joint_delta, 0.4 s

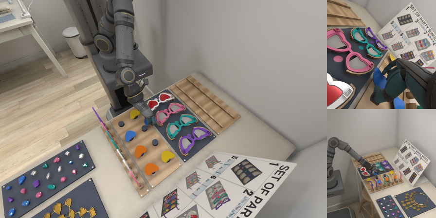R joints -47 29 -59 122 88 27 -83, 501 -14 860, 0 0 -100, 100 9 0, 21, tips 14 15 91, 14 61 92, 5 37 56. Torso joints 496. Base. Camera 830 -128 1434, -50 29 -82, 52 85 -2

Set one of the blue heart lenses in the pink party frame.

R309500488507434405702485t500504499i501494498m500501498 B500500500
